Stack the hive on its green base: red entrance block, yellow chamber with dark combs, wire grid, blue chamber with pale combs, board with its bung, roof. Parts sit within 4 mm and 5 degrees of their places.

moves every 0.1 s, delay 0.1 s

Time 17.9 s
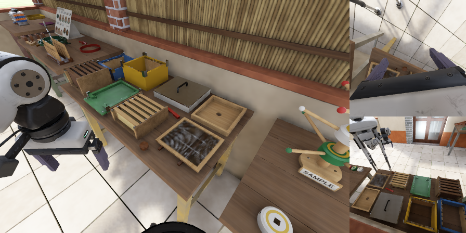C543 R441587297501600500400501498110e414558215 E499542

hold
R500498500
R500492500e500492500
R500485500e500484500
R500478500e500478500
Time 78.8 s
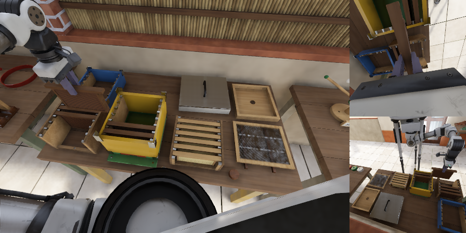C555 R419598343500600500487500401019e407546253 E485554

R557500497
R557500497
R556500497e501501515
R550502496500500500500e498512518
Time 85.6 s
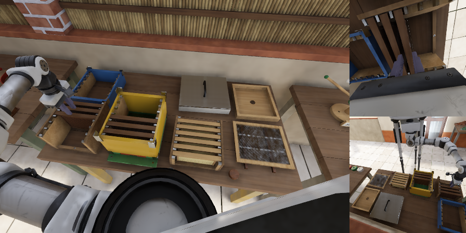C555 R383642354500600500487500401024e404573266 E485554

R501522501
R500522500
R500520500
R500513500
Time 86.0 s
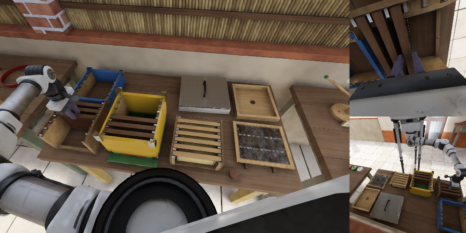C555 R383650354500600500487500401024e404578267 E485554

R500507500
R500502500
hold
R500500500500500500475
hold
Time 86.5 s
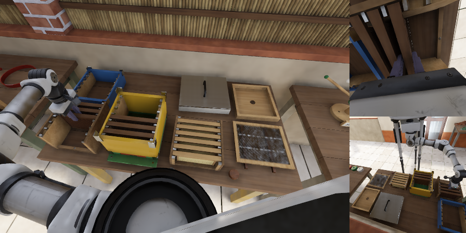C555 R383652354500600500487500401024e404579267 E485554

hold
hold
hold
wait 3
R500492500
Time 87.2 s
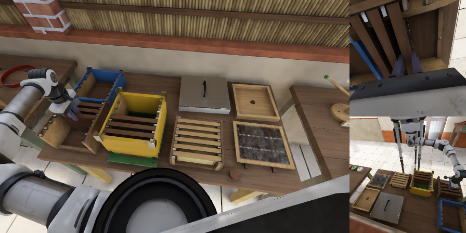C555 R383652354500600500487500401019e404579267 E485554

R500483500
R500469500
R501459500
R500449500
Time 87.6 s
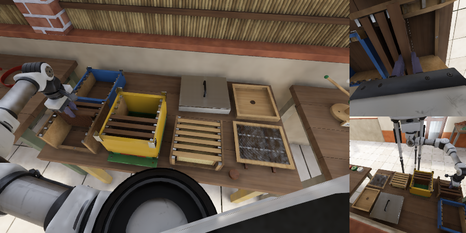C555 R383641354500600500487500401019e404573266 E485554

R500445500
R501442499
R503443499
R511445499
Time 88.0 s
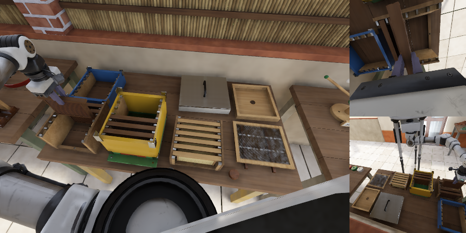C555 R383617354500600500487500401019e405561265 E485554

R522450499
R535459498
R544469497
R551482496
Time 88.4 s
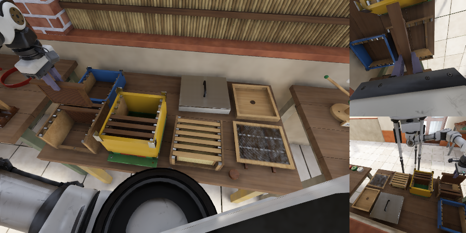C555 R396600353500600501487501401019e407551263 E485554

R555493496
R557499496
R557500496
R558500496
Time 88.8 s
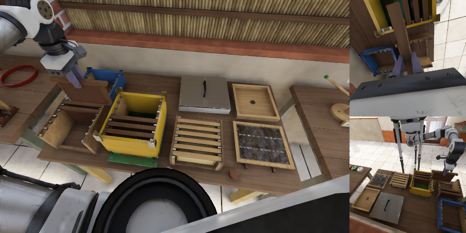C555 R419598351500600500487500401019e408547261 E485554

R558500497
R558499497
R556499497
R551502496
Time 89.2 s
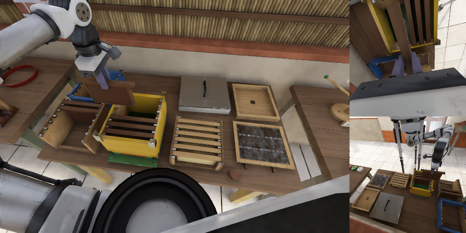C555 R443597350500600500487500401019e410544265 E485554

R542505497
R525508499
R510509500
hold
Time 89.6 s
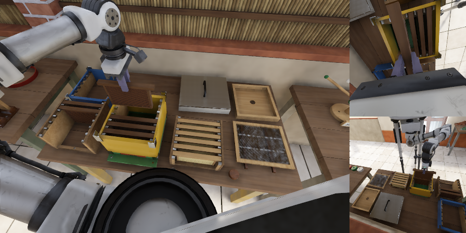C555 R455600349500600500487500401019e411544269 E485554

hold
R500500500
hold
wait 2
R500508500500500501500
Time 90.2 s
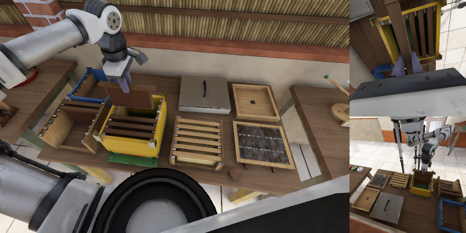C555 R455601349500600500487500401019e411544269 E485554

R500519500
R500534500500500502500
R499547500
R499554500500500502500
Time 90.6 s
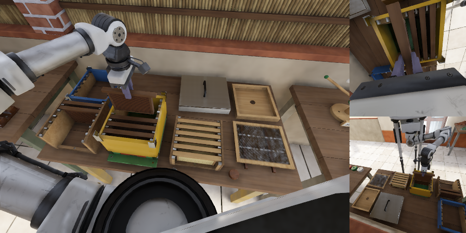C555 R455611349498600500487500401019e410547270 E485554

R499553500
R500544500501500501500
R500533500
R500520500
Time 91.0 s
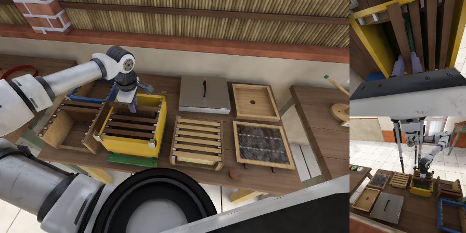C555 R455633349496600501487500401019e408557274 E485554

R500511500
R501506500
R502505500
R502505500
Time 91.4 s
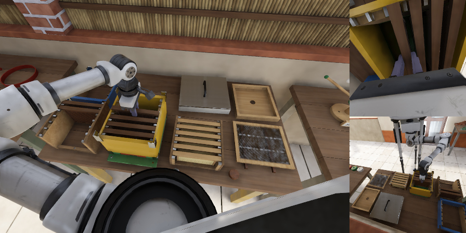C555 R455637349496600501487500401019e408559275 E485554

R501506500499500498500
R500507500499500497500
R499508500500500497500
hold
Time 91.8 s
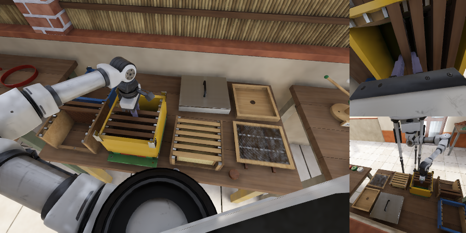C555 R455640349500600500487500401019e408562274 E485554

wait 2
R500500500500499500510
R500500500500499500505
hold
R500500500500500500500
hold
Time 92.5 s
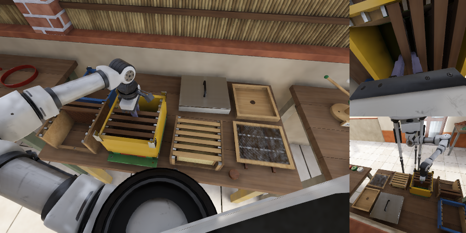C555 R455640349500600500487500401021e408562274 E485554

hold
R500499500
R500492500
R500483500
R500468500
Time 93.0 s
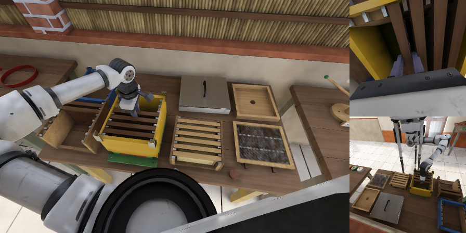C555 R455638349500600500487500401024e408560273 E485554

R498457500
R488457502
R476467505
R460484508
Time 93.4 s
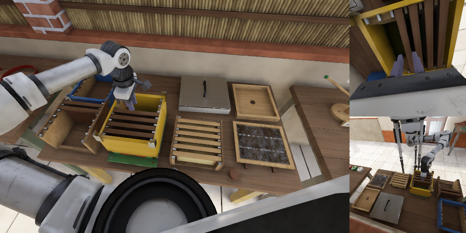C555 R453624349500600501487501401024e408554271 E485554

R449498510
R443505510
R443507510
R444508510
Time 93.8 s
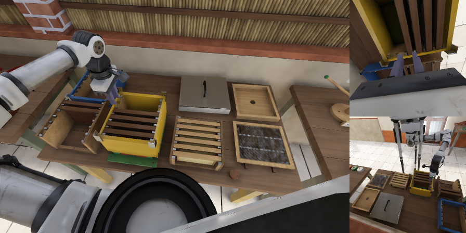C555 R431621354500600500487500401024e407556266 E485554

R444510511
R444513511
R445515511
R446517510
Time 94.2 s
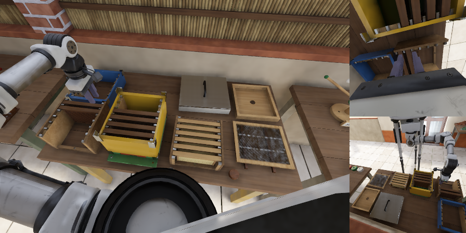C555 R408625358501600500487500401024e406562268 E485554

R447519510
R454523509
R464525508
R479520505
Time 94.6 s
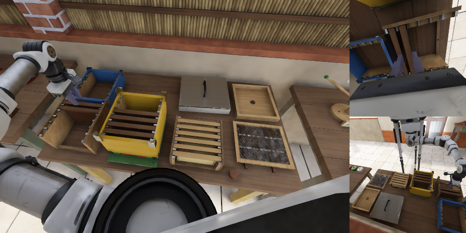C555 R389633361501600500487500401024e406567272 E485554

R492513503
R500507501
hold
hold
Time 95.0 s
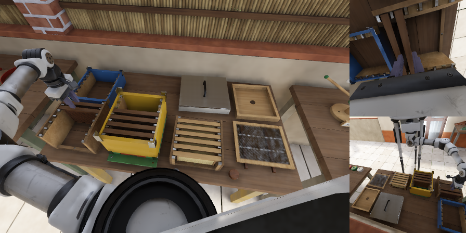C555 R384639362500600500487500401024e407571275 E485554

hold
hold
R500506500
R500512500
R500519500
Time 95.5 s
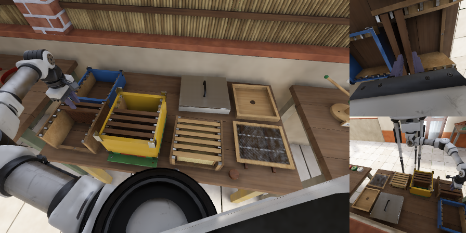C555 R384641362500600500487500401024e407572275 E485554

R500523500
R500524500
R499520501
R500513500
